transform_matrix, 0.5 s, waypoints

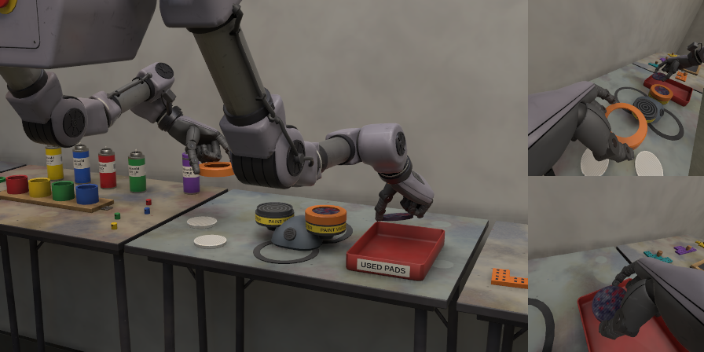R 666 -279 73, 25 36 -90, 76 -65 -5, 44, tips 15 6 124, 24 85 126, 5 45 64, -12 42 57, -28 40 53. L 585 124 144, -32 -54 -77, -90 43 7, 52, tips 15 -3 125, 25 -95 125, 5 -45 62, -12 -43 56, -28 -40 51. Base. Camera -651 -733 499, 84 49 -24, 51 -86 -1
right matrix: 0.597 0.762 0.250 0.666 0.671 -0.645 0.365 -0.279 0.440 -0.050 -0.897 0.073; gripper: 0.044; thumb: 0.015 0.006 0.124; index: 0.024 0.085 0.126; middle: 0.005 0.045 0.064; ring: -0.012 0.042 0.057; little: -0.028 0.040 0.053
left matrix: -0.295 -0.900 -0.321 0.585 -0.720 0.430 -0.545 0.124 0.628 0.071 -0.775 0.144; gripper: 0.052; thumb: 0.015 -0.003 0.125; index: 0.025 -0.095 0.125; middle: 0.005 -0.045 0.062; ring: -0.012 -0.043 0.056; little: -0.028 -0.040 0.051
base: 0.000 0.000 0.000

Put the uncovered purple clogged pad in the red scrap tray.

right matrix: 0.604 0.757 0.250 0.666 0.671 -0.652 0.354 -0.279 0.431 -0.046 -0.901 0.067; gripper: 0.029; thumb: 0.016 0.014 0.124; index: 0.023 0.077 0.125; ring: -0.011 0.041 0.058; little: -0.027 0.039 0.053
left gripper: 0.037; thumb: 0.021 -0.050 0.116; index: 0.020 -0.040 0.114; little: -0.027 -0.040 0.051
